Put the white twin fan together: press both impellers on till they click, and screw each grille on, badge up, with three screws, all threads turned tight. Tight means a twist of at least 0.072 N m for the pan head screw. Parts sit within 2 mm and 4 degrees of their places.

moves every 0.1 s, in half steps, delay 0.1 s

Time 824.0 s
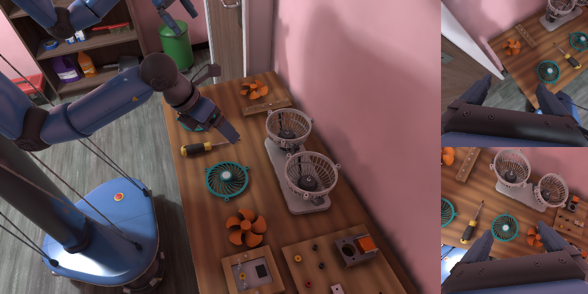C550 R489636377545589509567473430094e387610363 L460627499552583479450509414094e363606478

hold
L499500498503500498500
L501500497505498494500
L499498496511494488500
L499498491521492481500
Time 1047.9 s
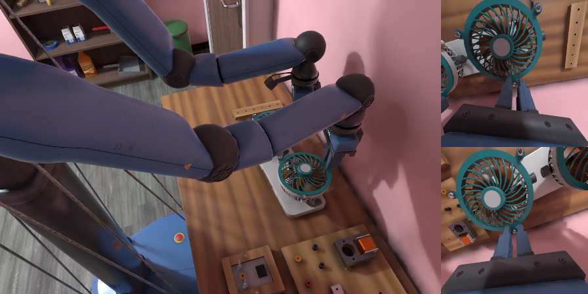C550 R558658366500600500473500596009e487595328 L544658408500600500490500599009e464607407

R500498500500486500500 L500498500500486500500
R500500500500546500500 L500498500500546500500
R500500500500594500500 L500500500500594500500
R500500500500614500500 L500500500500614500500
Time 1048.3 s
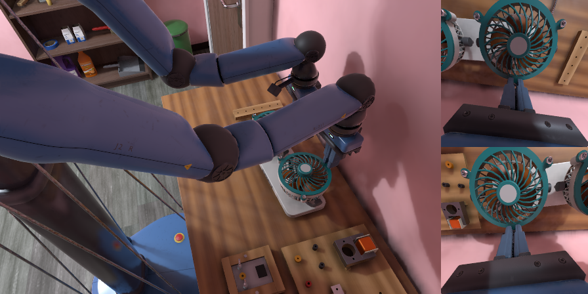C550 R558658366500600500479500598007e488595328 L543658408500600500496500600007e464607407

R500500500500614500500 L500500500500614500500
R500500500500596500500 L500500500500596500500
R500500500500574500500 L500500500500574500500
R500500500500552500500 L498500501500552500500
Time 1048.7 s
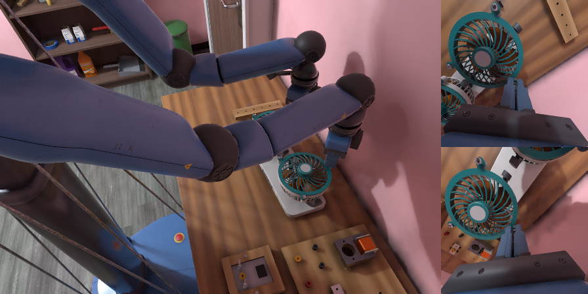C550 R558658366500600500553500585007e488595328 L543658408500600500567500574007e464607407

R500500500500538500500 L498500501500538500500
R500500500500526500500 L500500500500526500500
R498500501500516500500 L500500500500516500500
R498500501500508500500 L500500500500508500500
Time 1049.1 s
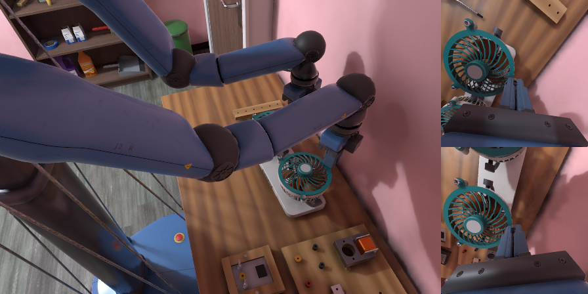C550 R558658366500600500573500568007e488595328 L543658408500600500584500555007e464607407

hold
hold
R500500500500500500510 L500500500500500500510
R500500500500500500507 L500500500500500500507
hold
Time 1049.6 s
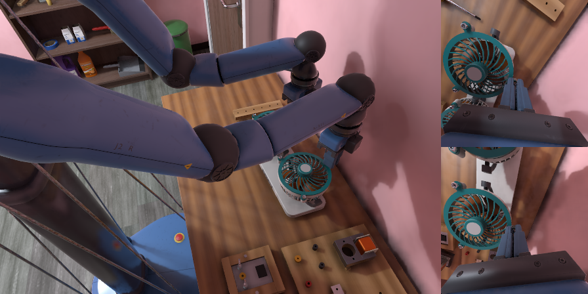C550 R558658366500600500575500566007e488595328 L543658408500600500585500553007e464607407

hold
hold
hold
hold
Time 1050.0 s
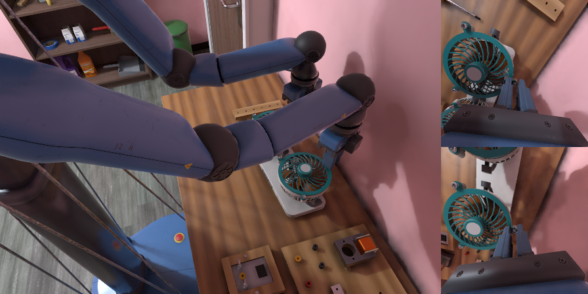C550 R558658366500600500575500566014e488595328 L543658408500600500585500553014e464607407

R500498500500496500500 L500498500500498500500
R498496501500488500500 L497496499500490500500
R500490500500478500500 L497492499500478500500
R499484498500462500500 L496486501500460500500
